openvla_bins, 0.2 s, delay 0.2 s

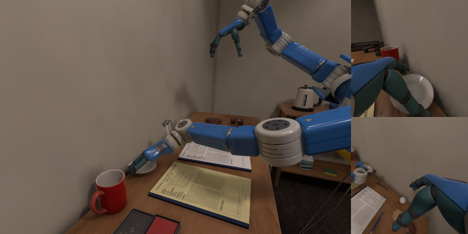R 219 -274 774, 1 95 30, -93 -10 35, 96, tips 15 -12 123, 21 106 124, 4 106 125. L -136 184 679, -61 66 43, 48 -12 87, 96, tips 17 24 117, 21 -102 126, 4 -93 125. Base. Camera 406, 0 -95 -30

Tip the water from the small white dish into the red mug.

128 128 128 128 128 128 255 128 128 128 128 128 128 128 128 128 128 128 128 128 128 128 240 128 128 128 128 128 128 128 128 128 128 128 128
